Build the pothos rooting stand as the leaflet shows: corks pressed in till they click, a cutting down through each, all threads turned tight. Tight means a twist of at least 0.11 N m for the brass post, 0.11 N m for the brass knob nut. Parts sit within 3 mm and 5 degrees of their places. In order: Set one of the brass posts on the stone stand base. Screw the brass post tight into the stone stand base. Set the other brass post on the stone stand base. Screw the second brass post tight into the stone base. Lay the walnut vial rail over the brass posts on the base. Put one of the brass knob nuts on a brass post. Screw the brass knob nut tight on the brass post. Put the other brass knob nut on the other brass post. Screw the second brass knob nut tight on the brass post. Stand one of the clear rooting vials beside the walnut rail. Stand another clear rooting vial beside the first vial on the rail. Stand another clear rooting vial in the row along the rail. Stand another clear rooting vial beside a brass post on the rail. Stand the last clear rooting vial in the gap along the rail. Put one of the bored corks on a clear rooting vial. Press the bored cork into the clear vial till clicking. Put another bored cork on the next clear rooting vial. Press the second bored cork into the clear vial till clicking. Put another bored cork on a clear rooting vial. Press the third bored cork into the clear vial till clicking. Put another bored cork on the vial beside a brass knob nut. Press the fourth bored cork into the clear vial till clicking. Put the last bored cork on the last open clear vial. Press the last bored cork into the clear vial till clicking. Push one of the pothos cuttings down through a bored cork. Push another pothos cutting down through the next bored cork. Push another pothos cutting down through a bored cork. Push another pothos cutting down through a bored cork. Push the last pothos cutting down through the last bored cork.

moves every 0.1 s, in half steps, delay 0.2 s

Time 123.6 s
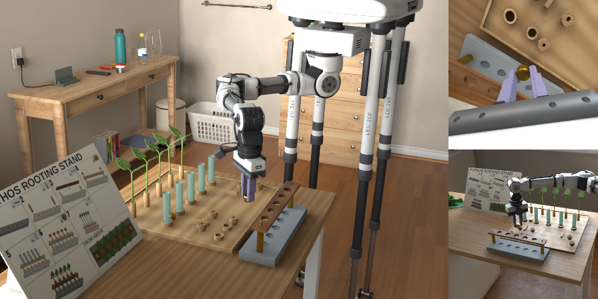C521 R527666585500600501443499582024e513611674

R525468391499424502500e586474396
R521476402499442502500e590480410
R515492431497466501500e568490437
R507504458497486501500e544500460
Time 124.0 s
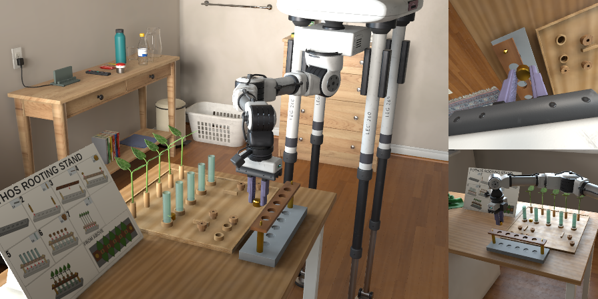C521 R533659563500600501409500541024e530606653

R499504481
hold
hold
hold
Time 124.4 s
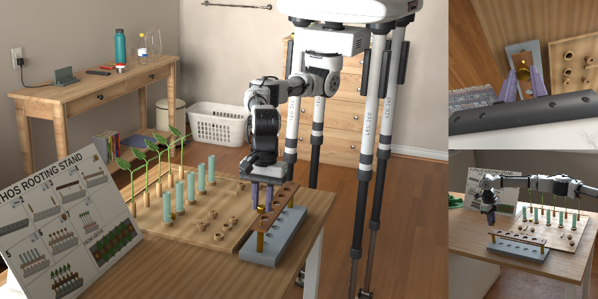C521 R534659557500600500407500536024e536606648

R498514499
R499526497
R499534497
R501532498
R500528500
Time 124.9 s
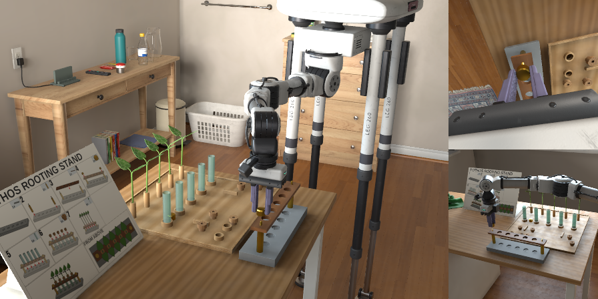C521 R533663557500600500407500536024e536608648

R500522500
R498514499
hold
hold
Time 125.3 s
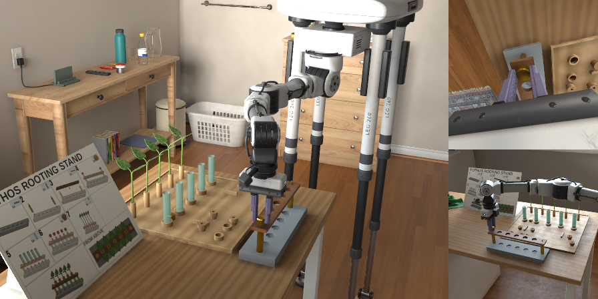C521 R534668557500600500407500536024e536611647

R500506500500532500500
R500506500500566500500
R500506500500596500500e497500501
R500506500500610500500
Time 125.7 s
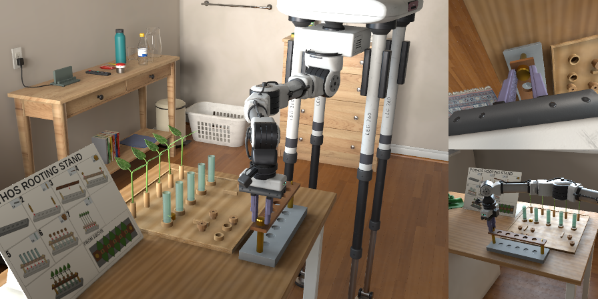C521 R534668557500600500412500548024e536611647

R500506500501618498500
R500506500501620498500e500502500
R500506500501620498500
R500506500498620499500
